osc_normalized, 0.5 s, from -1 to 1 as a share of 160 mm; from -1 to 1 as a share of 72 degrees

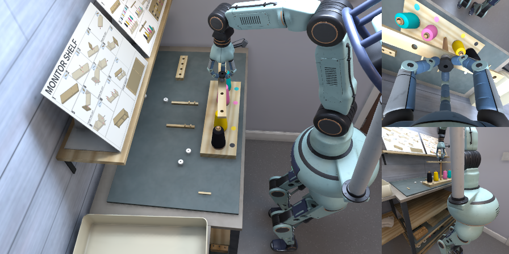R 372 -190 1155, -1 0 -100, 11 99 0, 27, tips 0 -21 146, 19 11 146, -19 11 146. Base. Camera 366 767 2053, 10 -61 -79, -100 -7 -8

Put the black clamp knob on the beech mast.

[0.001, -0.001, -0.066, 0.000, 0.000, 0.000, 0.84, 0.000, 0.000, 0.000, 0.000, 0.000, 0.000, 0.000, 0.000, 0.000, 0.000, 0.000, 0.000]
